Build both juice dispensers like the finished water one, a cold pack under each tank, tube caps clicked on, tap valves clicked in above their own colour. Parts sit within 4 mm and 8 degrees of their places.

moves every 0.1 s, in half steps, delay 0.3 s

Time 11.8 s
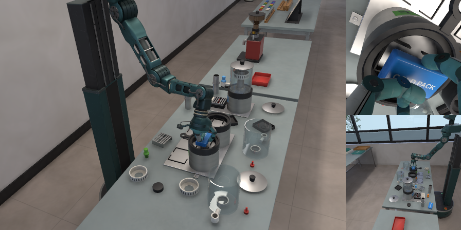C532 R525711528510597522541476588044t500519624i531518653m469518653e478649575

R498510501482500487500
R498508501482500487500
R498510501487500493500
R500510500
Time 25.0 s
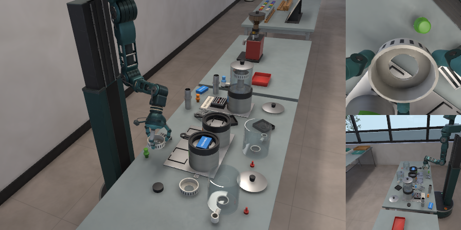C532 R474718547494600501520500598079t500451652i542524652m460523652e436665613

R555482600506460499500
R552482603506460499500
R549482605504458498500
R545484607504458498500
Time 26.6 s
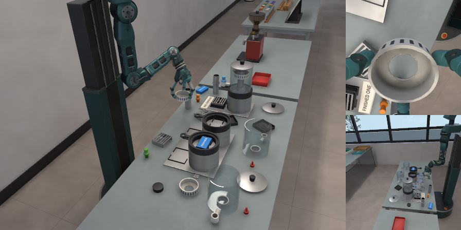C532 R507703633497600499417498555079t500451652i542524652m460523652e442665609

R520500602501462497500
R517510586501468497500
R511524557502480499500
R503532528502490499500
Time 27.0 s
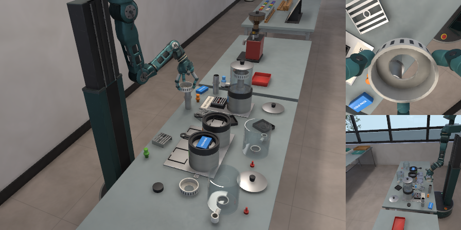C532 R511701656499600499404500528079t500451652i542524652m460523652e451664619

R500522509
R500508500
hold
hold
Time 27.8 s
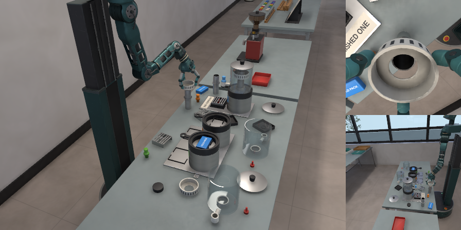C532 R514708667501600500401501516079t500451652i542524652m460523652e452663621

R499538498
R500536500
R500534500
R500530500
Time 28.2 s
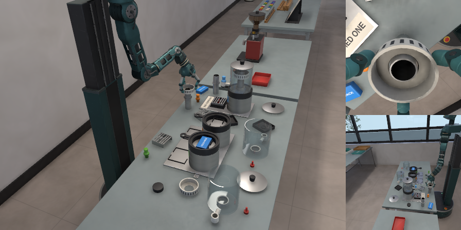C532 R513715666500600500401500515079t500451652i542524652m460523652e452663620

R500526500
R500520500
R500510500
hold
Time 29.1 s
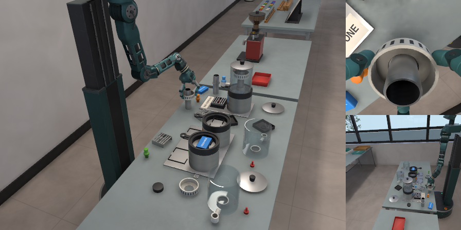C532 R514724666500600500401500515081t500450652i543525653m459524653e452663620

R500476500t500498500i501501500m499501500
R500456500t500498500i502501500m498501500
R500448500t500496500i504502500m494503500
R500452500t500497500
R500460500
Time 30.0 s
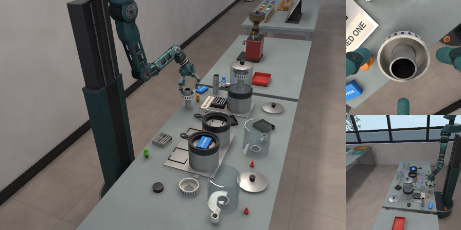C532 R513711666500600500401500515094t500445652i548528653m452528653e452663620

hold
Rt500521500i494496500m506496500
Rt500517505
Rt500526499
Rt500531491
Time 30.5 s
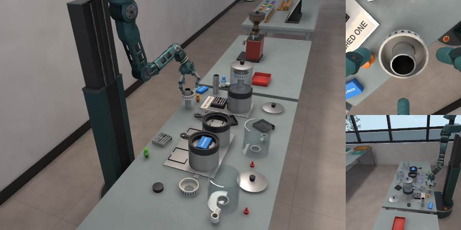C532 R513710666500600500401500515089t500450653i547527653m453527653e452663621

Rt500533488
Rt500527488
Rt500523489
Rt500520488
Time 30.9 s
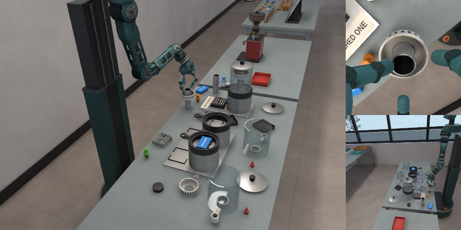C532 R513710666500600500401500515056t500489647i542524653m458524653e452663621

hold
hold
hold
Rt500501496
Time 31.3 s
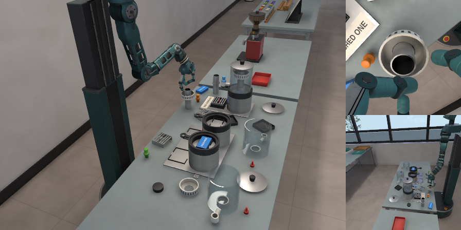C532 R513710666500600500401500515059t500516633i542524653m458524653e452663621

R500500500498498501500t500501496
R497498499497490504500t500501496
R496496496495480507500t500501496
R495496494496470509500
R492498493495466512500
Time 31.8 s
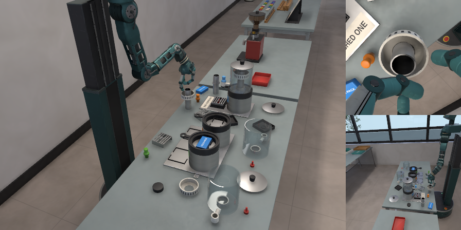C532 R513710666499600500401500514060t500518628i542524653m458524653e452663621

R492500493497468513500
R495500494499476512500
R498500496501486506500t500500501
hold
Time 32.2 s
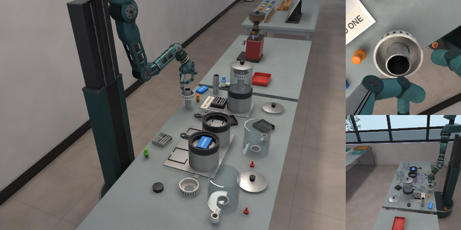C532 R512709665493600495401492493061t500519625i542524653m458524653e453663620

hold
Rt500500502
B496500506
Rt500499502 B490500518
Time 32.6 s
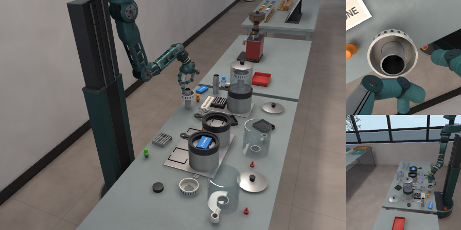C532 R511709664489599495402489484061t500519626i542524653m458524653e453663620

B483500532
R496500504t500500498 B476499545
R494500505t500501497 B470498555
Rt500501497 B464498565
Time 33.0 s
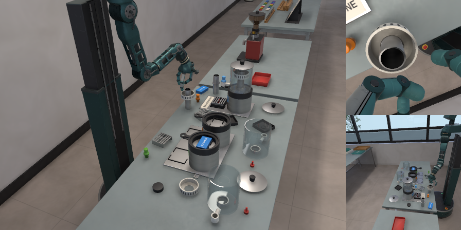C532 R506709669489599494403488480060t500518628i542524653m458524653e450663623

B460497570
R497498499t500500499 B457497576
B456497580
B455497580
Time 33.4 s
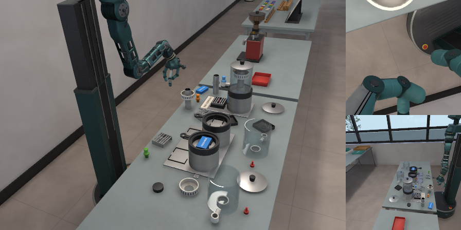C532 R482710688491599492408489463061t500519624i542524653m458524653e435663632

Rt500500501 B456497580
B458497577
B462497571
Rt500499502 B466497561
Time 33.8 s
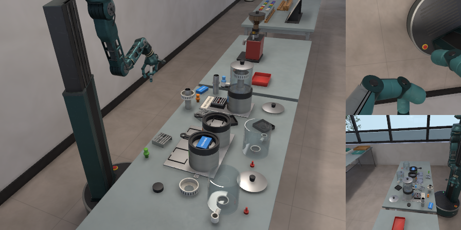C532 R442709707493599490420489441061t500519625i542524653m458524653e414663640

R504500498 B471498551
Rt500499502 B477499539
Rt500500502 B484499528
R504500500t500500501 B491499516
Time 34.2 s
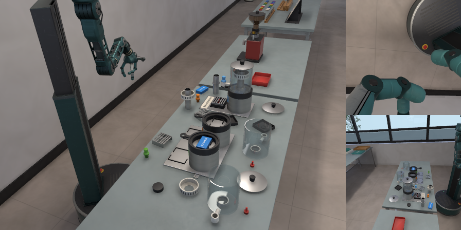C532 R415709713495599489430489429060t500519626i542524653m458524653e396663643

R506500499t500501498 B499499505
Rt500501497 B508499497
R504502500t500500497 B519499494
B529499493
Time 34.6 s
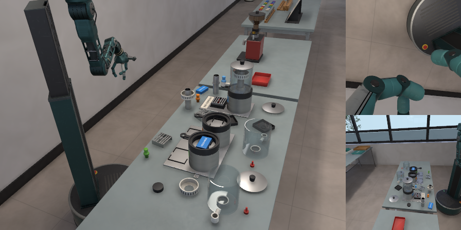C532 R406709714496599489434489426060t500518627i542524653m458524653e390663643

Rt500500499 B538499492
B546499489
B554499486
Rt500500501 B561499483
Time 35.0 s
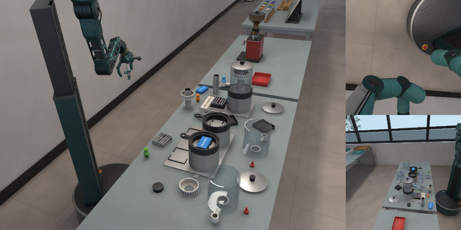C532 R422709715495599489432489428061t500519624i542524653m458524653e401663645

B566499480
R504500500 B570499478
Rt500500502 B572498477
B573498476
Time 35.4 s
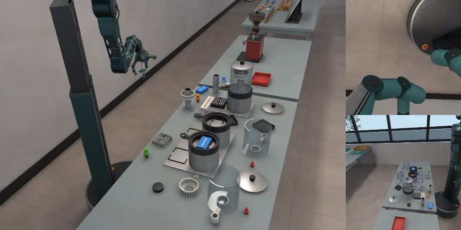C532 R448709718495599490428489431061t500519625i542524653m458524653e426663649

Rt500499502 B573498476
Rt500499502 B571499478
Rt500500501 B568499479
Rt500501497 B564499480
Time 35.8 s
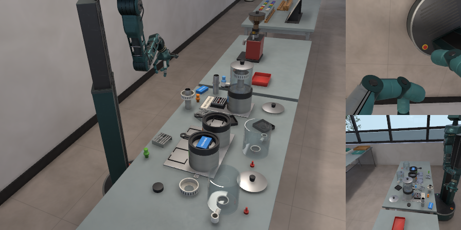C532 R484709720494599490424489436061t500519627i542524653m458524653e457663652

B558499480
Rt500500497 B551499483
B543499486
B534499490
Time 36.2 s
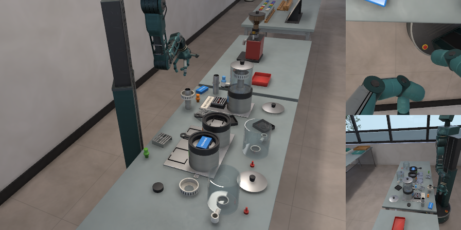C532 R516710719493599490420488441061t500519626i542524653m458524653e484663653

B524500493
B515500497
hold
Rt500500501
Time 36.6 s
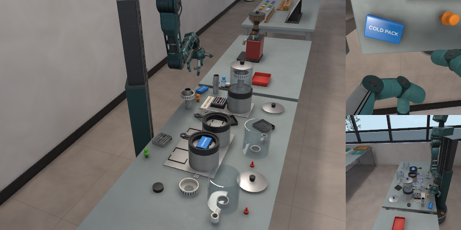C532 R534710717492599491418488444061t500519624i542524653m458524653e500663653

hold
hold
Rt500500502
hold
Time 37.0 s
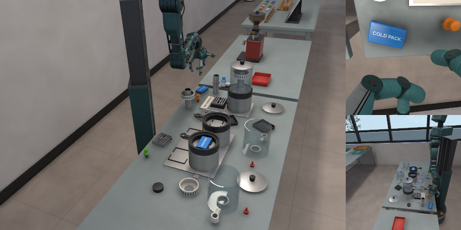C532 R535709718493599491418489444061t500519625i542524653m458524653e501663653

Rt500500502
hold
Rt500500498
Rt500500497
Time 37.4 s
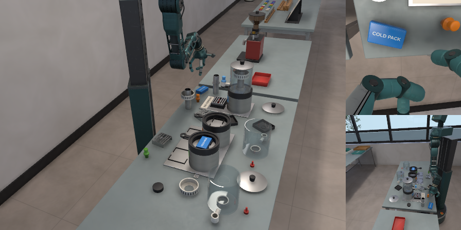C532 R535709717493599491418489444060t500519627i542524653m458524653e501663653

hold
R508516507499494503500
R520540517496486506500t500500499
R531566527496478509500
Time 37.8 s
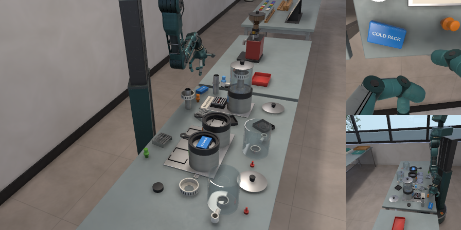C532 R535709717493599491418489444061t500519625i542524653m458524653e501663653

R540584534495472512500
R539588532496472513500t500500501
R531580525495478512500
R518566513496488506500
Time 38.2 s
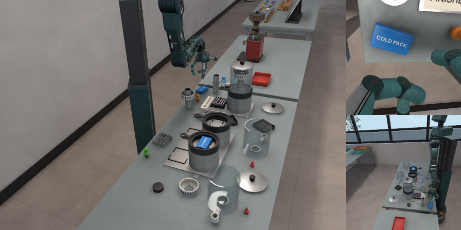C532 R540721722488598486427482434061t500519624i542524653m458524653e506661659

R508552507501494502500t500500502
R501532502
hold
Rt500499502
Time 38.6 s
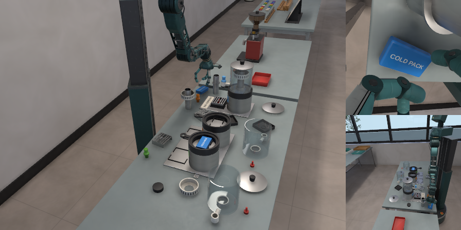C532 R545736726484597481436475427061t500519626i542524653m458524653e512657668

R500500500500500500500t500500501
Rt500500498
Rt500501497
Rt500500497
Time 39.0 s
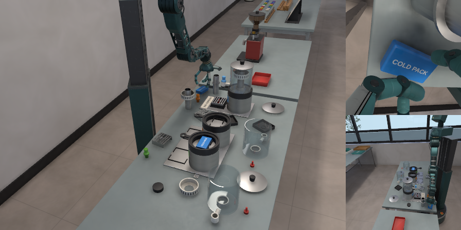C532 R545737725484597482436476427060t500518628i542524653m458524653e512657668

R499510498
R496524496
R496532496
R496532497
R499528498
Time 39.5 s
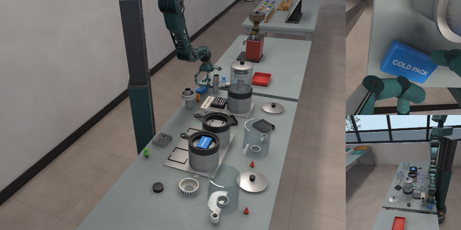C532 R544739725484597482436476427061t500519624i542524653m458524653e512657668

R499522498t500500501
R500514500
Rt500500502
hold
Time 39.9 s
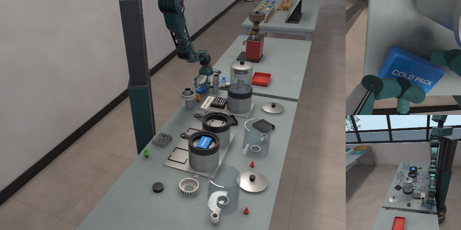C532 R544745725484597482436476427060t500519624i542524653m458524653e513656670

Rt500500502
Ri497498500m503498500
Ri485491500m515491500
Rt500500498
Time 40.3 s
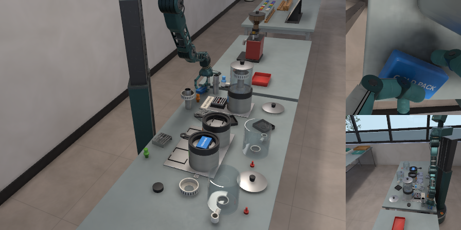C532 R544746725484597482436476427061t500519626i542524653m458524653e514656671

Rt500500497
Ri492496499m508496499
Ri488493497m512493497
Rt500500499i484491495m516491495
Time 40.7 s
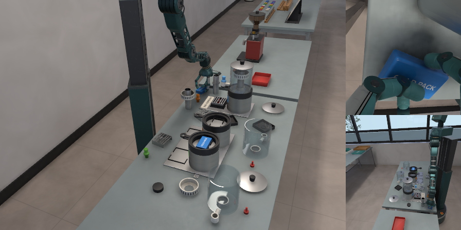C532 R544746725484597482436476427045t500519626i532518653m468518654e514656671

Ri481489493m519489493
Ri479488492m521488492
Rt500500501
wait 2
R500478500
R499456498500502500500
R493436486498510496500
R485430465499522494500
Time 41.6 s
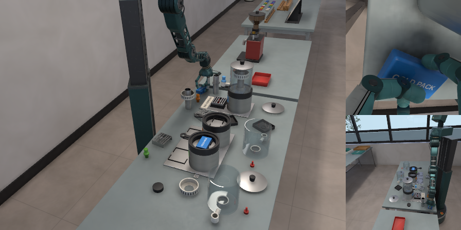C532 R544745725484597482436476427044t500519625i531518653m469518653e513656670

R477428442498536492500
R477430424500546491500
R483434412500552491500
R490438404501554493500
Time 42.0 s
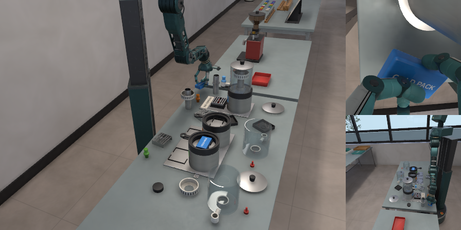C532 R541731719485598484426479437043t500519625i531518653m469518653e507661659

R499444400501556493500
R506450396502558495500
R512456395500558496500
R516460395498558496500
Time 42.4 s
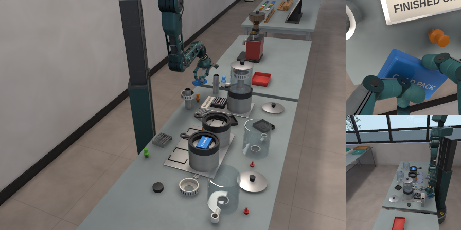C532 R539718700487599491407484468044t500519625i531518653m469518653e498665642

R520464393498558496500
R524468392497560499500
R525472391497560499500
R525476391496562500500
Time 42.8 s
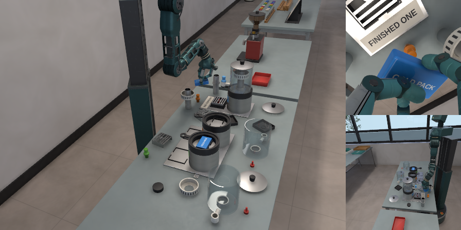C532 R542710679487599498401487508044t500519625i531518653m469518653e491665632

R524480387496562502500
R522484388498562501500
R518486385498562501500
R514488385498562501500
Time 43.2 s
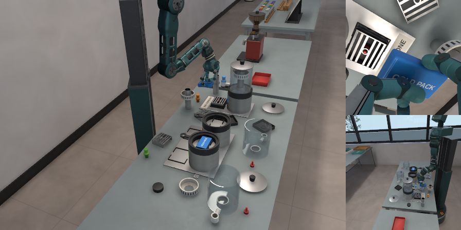C532 R546704657487599503414487549044t500519625i531518653m469518653e485664630

R509490385499560498500
R504492384501560497500
R499494384501558497500
R495494384501558497500
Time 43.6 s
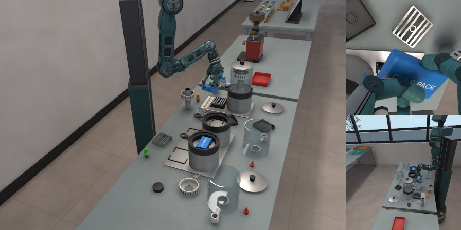C532 R549702631490599510446486583043t500519625i531518653m469518653e484664635

R492498383501558497500
R490502384503556496500
R492506383503556496500
R492508383505556497500
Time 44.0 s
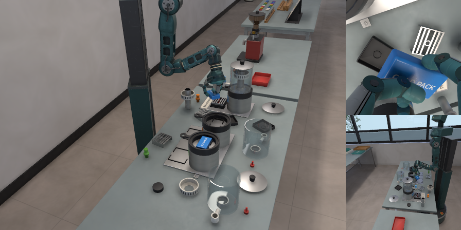C532 R548700611496599515479485597044t500519625i531518653m469518653e488665639

R492510383506554499500
R491514386507552501500
R491524399507546501500
R493534420506536499500
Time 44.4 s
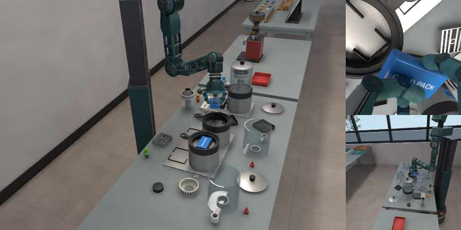C532 R547702588505598519516480597044t500519625i531518653m469518653e499665633

R495542455503520501500
R498540483
R499526498
hold
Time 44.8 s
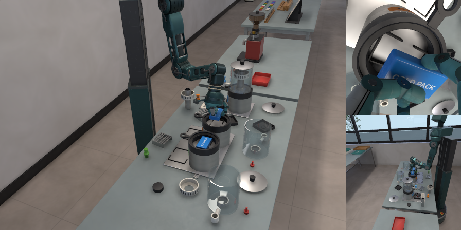C532 R545708572510597522540475588043t500519625i531518653m469518653e506663624

hold
hold
R500504500493500495500
R500508500487500488500
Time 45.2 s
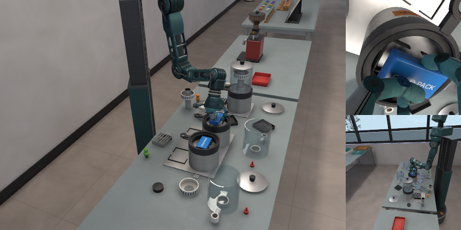C532 R545712572510597522541476588044t500519625i531518653m469518653e505664624

R498510501485500488500
R498510501485500488500
R498510501489500492500
R500510500
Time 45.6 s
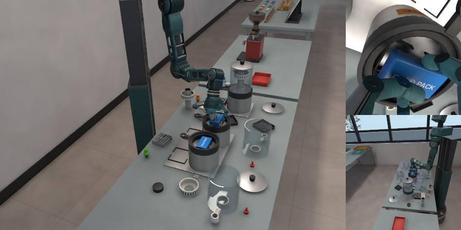C532 R545713571516598514539481590044t500519625i531518653m469518653e502664629

R501508497
R500506500
R498502505
R496502511503500501500
